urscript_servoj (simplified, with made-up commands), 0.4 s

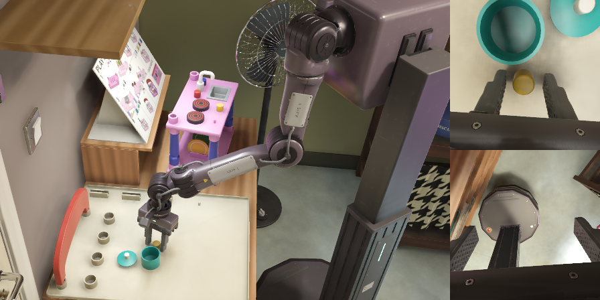R joints 120 44 -112 120 -79 18 163, 410 -169 1220, 0 0 -100, 0 -100 0, 110. L joints -7 5 60 67 -3 -65 65, 184 589 784, -7 12 -99, 86 52 0, 42. Torso joints 935. Base. Camera -754 1027 1995, 64 -45 -63, -53 -85 7
right: servoj([2.1010, 0.7747, -1.9523, 2.0974, -1.3850, 0.3212, 2.8520])
right: rq_move(0)
left: servoj([-0.1161, 0.0952, 1.0424, 1.1758, -0.0531, -1.1267, 1.1301])
left: rq_move(158)
set_torso([0.935])
set_base([0.000, 0.000, 0.0000])

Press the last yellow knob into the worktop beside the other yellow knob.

left: servoj([-0.1169, 0.0938, 1.0404, 1.1764, -0.0516, -1.1260, 1.1306])
left: rq_move(228)
set_base([0.000, 0.000, 0.0002])
